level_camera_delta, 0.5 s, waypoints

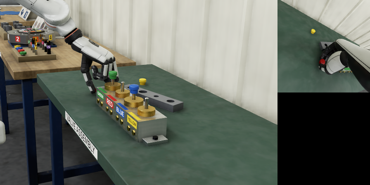R -129 401 1271, 1 100 0, 100 -1 3, 19, tips 22 46 176, 33 87 178, 9 86 178, -14 57 90, -30 56 81. Base. Camera 1275, 1 31 95, 100 -3 0

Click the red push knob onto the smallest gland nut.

R500494500500500500485t501516496i499492498m499492497r499501492l500502493 B500500500
